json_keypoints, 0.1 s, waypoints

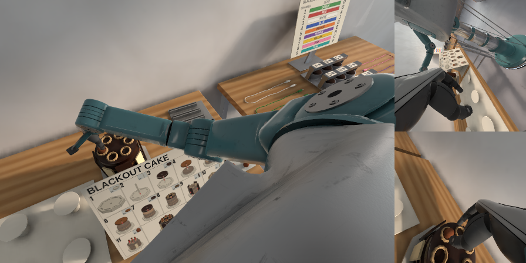R 571 -107 1061, 0 0 -100, 100 3 0, 18, tips 15 23 124, 15 70 125, 6 43 73. L 289 502 1122, 48 -10 -87, 17 98 -2, 24, tips 15 -20 124, 15 -74 126, 7 -43 74. Base. Head -48 52. Camera 66 -56 1609, 41 -46 -79, -74 -67 0
{"right": {"points": [571.3, -107.1, 1181.5, 552.2, -107.3, 1061.4, 590.6, -106.3, 1061.5], "thumb": [14.8, 23.3, 124.5], "index": [15.2, 70.2, 125.4], "middle": [6.4, 43.3, 73.2]}, "left": {"points": [231.6, 513.9, 1227.0, 292.8, 523.1, 1121.8, 285.2, 480.1, 1122.8], "thumb": [15.3, -19.8, 124.1], "index": [15.2, -74.0, 125.5], "middle": [6.6, -43.2, 73.9]}, "base": [0.0, 0.0, 0.000], "head": [-0.836, 0.908]}

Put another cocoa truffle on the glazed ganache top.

{"right": {"points": [560.7, -141.6, 1196.2, 541.0, -142.3, 1076.3, 579.4, -141.3, 1076.1], "thumb": [14.9, 23.1, 124.5], "index": [15.2, 70.1, 125.3], "middle": [5.9, 43.2, 73.4]}, "left": {"points": [230.3, 513.2, 1226.4, 292.7, 522.8, 1122.0, 284.8, 479.6, 1122.5], "thumb": [15.6, -19.6, 124.0], "middle": [6.6, -43.3, 73.6]}, "base": [0.2, 0.1, 0.000], "head": [-0.830, 0.908]}
